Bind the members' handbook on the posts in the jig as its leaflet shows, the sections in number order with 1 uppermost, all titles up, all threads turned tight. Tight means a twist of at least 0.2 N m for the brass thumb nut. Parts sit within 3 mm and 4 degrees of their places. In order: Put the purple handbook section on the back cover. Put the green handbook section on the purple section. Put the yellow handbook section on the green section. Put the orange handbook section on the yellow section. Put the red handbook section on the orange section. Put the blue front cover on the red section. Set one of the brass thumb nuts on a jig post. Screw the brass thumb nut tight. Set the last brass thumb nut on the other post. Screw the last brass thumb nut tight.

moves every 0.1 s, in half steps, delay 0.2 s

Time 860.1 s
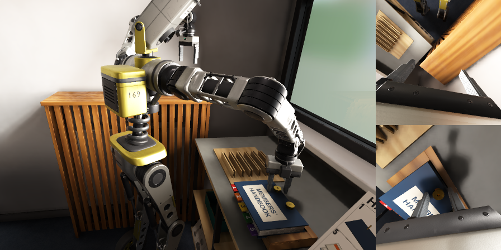C522 R589627406500600500600500501045e546530366 L505532549500600500436500577110e436489569

R500500500500388500500
R500500500500388500500
R500500500500388500500
R500500500500388500500
R500500500500388500500
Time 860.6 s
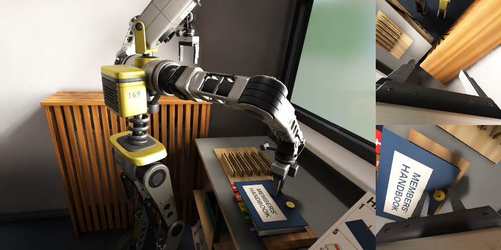C522 R589627406500600500559500581045e546530366 L505532550500600500436500577110e436489569

R500500500500388500500
R500500500500388500500
R500500500500386500500
R500500500500386500500
R500500498500388500500
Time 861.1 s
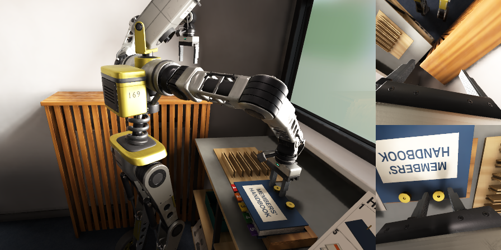C522 R589627406500600501460499592045e547529366 L505532550500600500436500577110e436489569

R500500500500388500500e497508496
R500500500500388498500
R500500502500388498500
R500500498498388500500
R500500500500388500500
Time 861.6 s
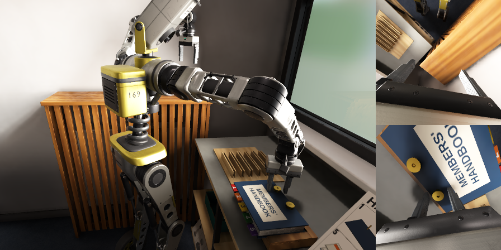C522 R589627406500600500401500512045e546530366 L505532549500600500436500577110e436489569

R500500500500388500500
R500500500500388500500
R500500500500388500500
R500500500500388500500
R500500500500388500500
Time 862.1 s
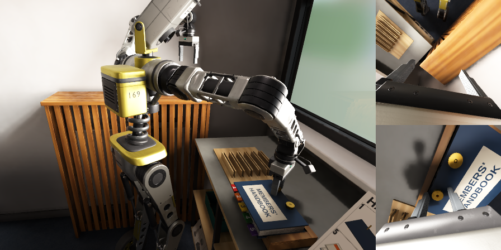C522 R589627406500600500439500421045e546530366 L505532550500600500436500577110e436489569

R500500500500386500500
R502500500500386500500
R500500500500394500460
R500500500500432500460
R500500500500470500463
